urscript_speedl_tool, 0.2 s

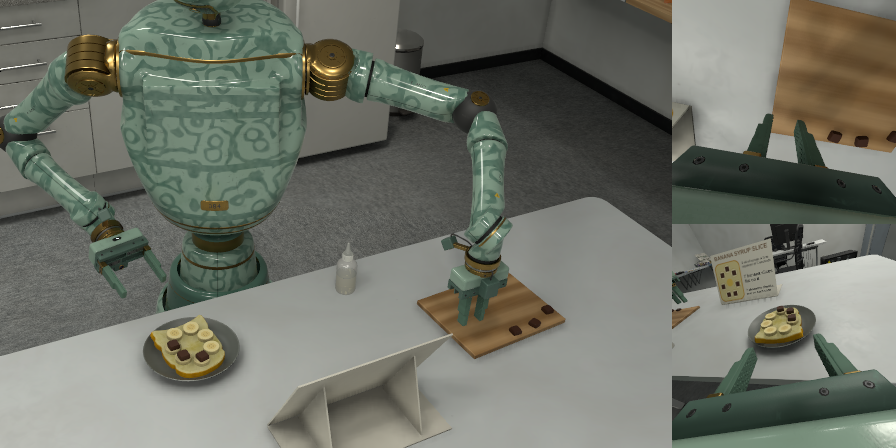R -333 1092 1406, 61 31 -73, -76 -1 -65, 80. L 334 1107 1365, -2 100 -1, 88 2 48, 31. Base. Camera 1176, 3 55 83, 100 -6 0

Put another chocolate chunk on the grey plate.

speedl(in_tool([0.000, 0.000, 0.000, 0.00, 0.00, 0.00]), a=5) # right
rq_move(70) # right
speedl(in_tool([-0.079, 0.268, 0.007, -0.03, -0.01, 0.12]), a=5) # left
rq_move(184) # left
set_base([0.000, 0.000, 0.00])
